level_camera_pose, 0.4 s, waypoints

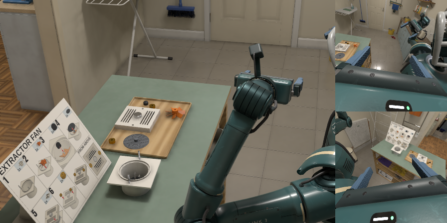R 473 603 1275, -88 44 -18, -34 -34 88, 110. L 217 530 971, 37 27 89, 92 0 -38, 110. Base. Camera 1091, -3 53 85, 100 5 0
R618651569412544482466466588110 L554633493537527589592500462110 B500500500

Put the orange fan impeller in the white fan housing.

B520481532
